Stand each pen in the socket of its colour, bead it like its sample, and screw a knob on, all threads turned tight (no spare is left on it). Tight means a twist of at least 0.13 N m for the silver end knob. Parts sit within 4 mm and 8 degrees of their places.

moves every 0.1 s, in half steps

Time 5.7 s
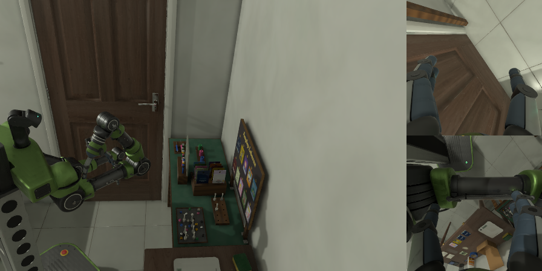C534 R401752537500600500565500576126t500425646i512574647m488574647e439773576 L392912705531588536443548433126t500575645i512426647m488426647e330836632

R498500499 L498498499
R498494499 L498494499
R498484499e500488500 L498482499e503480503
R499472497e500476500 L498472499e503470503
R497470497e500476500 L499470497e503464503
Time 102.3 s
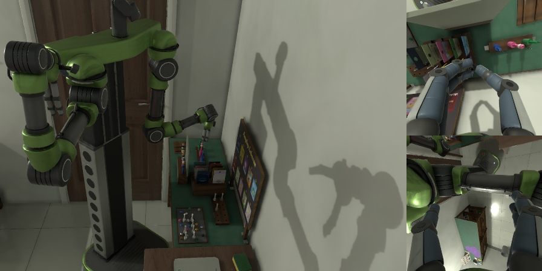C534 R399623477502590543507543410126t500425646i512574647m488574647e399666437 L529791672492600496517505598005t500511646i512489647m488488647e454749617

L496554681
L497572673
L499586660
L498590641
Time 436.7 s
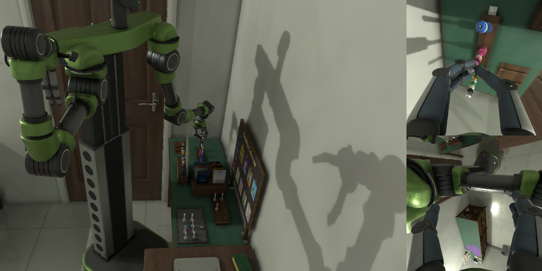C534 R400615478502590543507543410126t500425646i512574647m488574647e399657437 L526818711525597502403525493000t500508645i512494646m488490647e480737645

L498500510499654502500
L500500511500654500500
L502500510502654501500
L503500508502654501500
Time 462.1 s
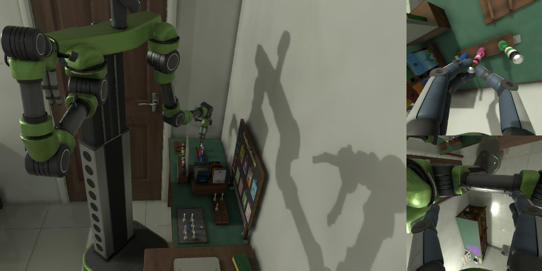C534 R399615478502590543507543410126t500425646i512574647m488574647e399657437 L528819713491597478533524591000t500509645i512489647m488495645e478738642

hold
hold
hold
Lt500500501i500501500
Lt500501500i500501500m500501500
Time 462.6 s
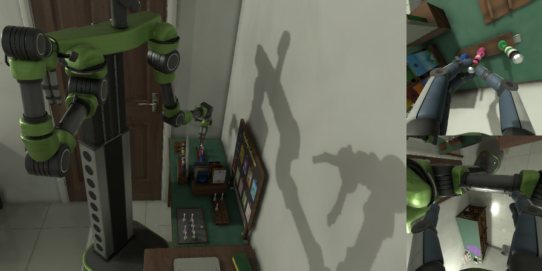C534 R400615478502590543507543410126t500425646i512574647m488574647e399657437 L528819713491597478534524591001t500510645i512489647m488495645e478738642

Lt500501500i500499500m500498500
Lt500503499i500498499m500497500
L499500502t500504499i500496499m500495500
Lt500508500i500493499m500489501
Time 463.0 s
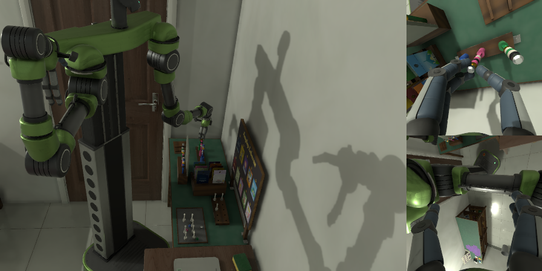C534 R399615478502590543507543410126t500425646i512574647m488574647e399657437 L527819713491597478534524591006t500513645i512486647m488494644e478738642

Li500493499m500486502
Li500494499m500486502
Lt500502500i500498500m500494501
Li500501500m500499501
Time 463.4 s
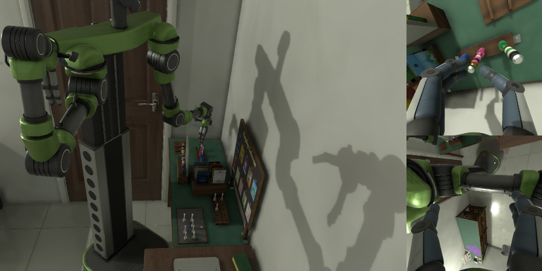C534 R399615478502590543507543410126t500425646i512574647m488574647e399657437 L528819713491597478534524591023t500519645i512479646m488480646e478738642

Lt500506500i500497500m500496500
Lm500496500
hold
hold
hold
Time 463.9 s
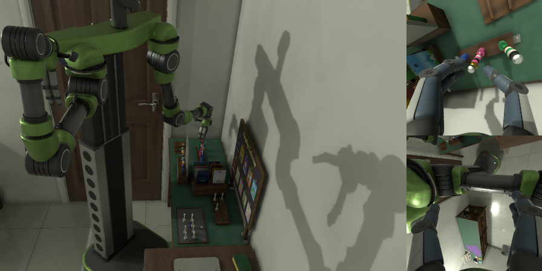C534 R400615478502590543507543410126t500425646i512574647m488574647e399657437 L528819713491597478534524591032t500525645i512476646m488476646e478738642

hold
L497498501498482499500t500496500i500504500m500504500
L495498502498458499500
L493498501499420497500t500496500i500504500m500504500
L491500501498386499500t500499500i500501500m500501500
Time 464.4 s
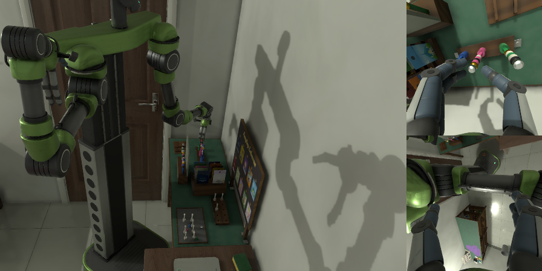C534 R399615478502590543507543410126t500425646i512574647m488574647e399657437 L527819713496597476517525595024t500521645i512480646m488479646e478738642

L489500500500362500500t500492498i500505499m500506499
L489500500500352500500t500498500i500502500m500503500
L489500500502348501500t500491497i500507498m500507498
L490500498502346501500t500502501i500500501m500500501
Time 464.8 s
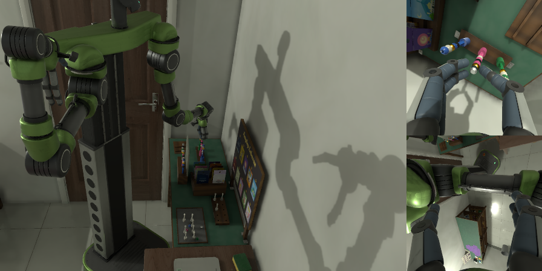C534 R400615478502590543507543410126t500425646i512574647m488574647e399657437 L526819712514597479447525581015t500516644i512483646m488484646e479738642

L493500497502346501500
L493500495499346502500
L496500494499346502500
L498498495499346502500
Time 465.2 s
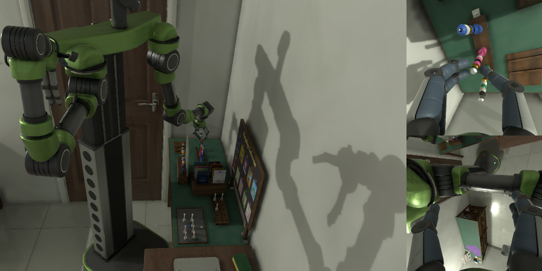C534 R399615478502590543507543410126t500425646i512574647m488574647e399657437 L526819711525597497404525515018t500518645i512483647m488483647e480737644

L499500493499346502500
L501500494499346502500
L501500492498346499500
L504500495498348499500
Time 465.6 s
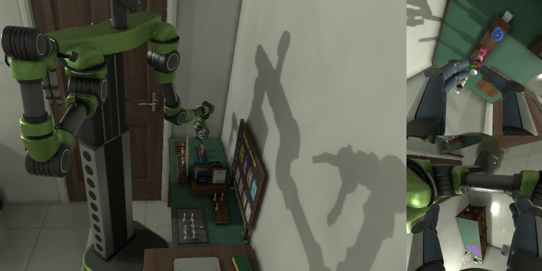C534 R400615478502590543507543410126t500425646i512574647m488574647e399657437 L526819710519597516425525439018t500519645i512483647m488483647e481737645

L504500495498348499500
L505500498497346501500
L507498499498346499500
L508498501498346499500
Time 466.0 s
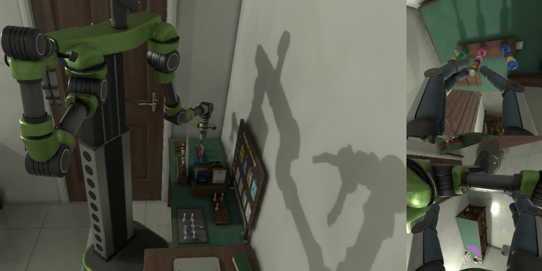C534 R399615478502590543507543410126t500425646i512574647m488574647e399657437 L527819710501597525495525403018t500519645i512483647m488483647e480737645

L507500503498346499500
L507500505498346499500
L504500506498346499500
L504500506499346497500
